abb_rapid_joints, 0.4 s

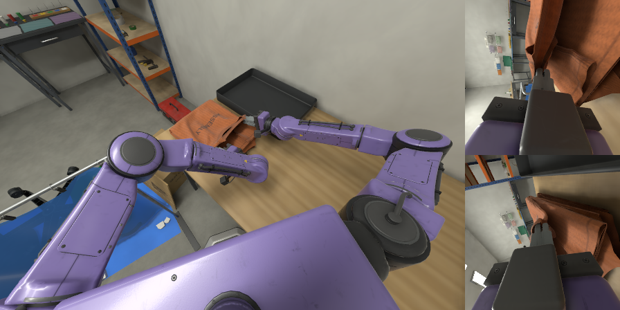R joints 76 73 78 108 -19 7 5, 599 -244 900, 78 50 -38, -32 -20 -93, 3. L joints 96 -22 57 83 -72 -137 102, 474 -63 900, 78 49 -38, -32 -20 -92, 3. Torso joints 734. Base. Head -18 58. Camera 116 -21 1435, 50 -16 -85, -31 -95 0
T_ROB_R: MoveAbsJ [76.1,72.7,77.6,108.1,-18.5,6.6,4.9], vmax, fine, tool0;
T_ROB_R: g_MoveTo 2.7;
T_ROB_L: MoveAbsJ [96.2,-21.6,57.1,83.4,-72.4,-137.5,101.7], vmax, fine, tool0;
T_ROB_L: g_MoveTo 2.6;
Set_torso [733.6];
Set_base [0.0,0.0,0.0];
Set_head [-17.9,58.1];

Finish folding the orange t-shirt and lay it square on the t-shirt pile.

T_ROB_R: MoveAbsJ [68.5,74.5,84.1,109.0,-22.8,6.0,6.9], vmax, fine, tool0;
T_ROB_R: g_MoveTo 0.4;
T_ROB_L: MoveAbsJ [95.2,-23.7,56.0,82.3,-71.3,-137.7,103.3], vmax, fine, tool0;
T_ROB_L: g_MoveTo 0.4;
Set_torso [732.6];
Set_head [-17.8,58.2];
